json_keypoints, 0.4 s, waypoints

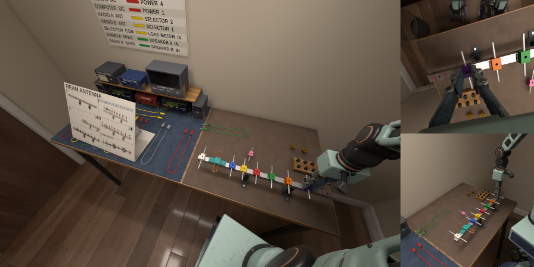R 375 -63 120, 0 -1 -100, -26 97 -1, 19. Head 33 52. Camera -17 177 676, 52 34 -78, 55 -84 0
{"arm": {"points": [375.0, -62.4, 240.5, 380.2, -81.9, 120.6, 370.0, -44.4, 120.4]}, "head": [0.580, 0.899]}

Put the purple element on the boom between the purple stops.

{"arm": {"points": [375.0, -62.3, 236.2, 379.3, -78.1, 116.3, 371.2, -48.2, 116.1]}, "head": [0.577, 0.899]}
